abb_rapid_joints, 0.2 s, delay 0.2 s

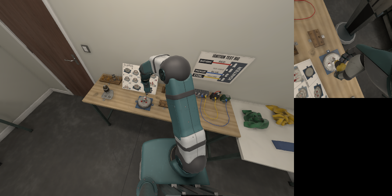R joints -22 37 93 50 -170, 587 189 278, 59 12 -80, -78 -16 -60, 39, tips 15 17 125, 24 70 125, 7 72 126. Torso joints 833. Base. Head 1 54. Camera 13 174 925, 59 1 -81, 2 -100 0
MoveAbsJ [-21.9,37.1,93.4,49.5,-169.9], vmax, fine, tool0;
g_MoveTo 39.5;
Set_thumb [15.5,16.9,124.6];
Set_index [24.0,70.4,125.4];
Set_middle [6.6,72.4,126.1];
Set_torso [832.7];
Set_base [0.0,0.0,0.0];
Set_head [1.0,54.0];

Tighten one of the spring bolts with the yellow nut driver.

MoveAbsJ [-22.6,38.1,91.7,50.3,-157.0], vmax, fine, tool0;
g_MoveTo 22.1;
Set_thumb [15.3,28.0,122.6];
Set_index [23.1,67.4,124.6];
Set_middle [6.6,66.2,123.9];
Set_base [-0.1,0.0,0.0];
Set_head [0.8,53.9];
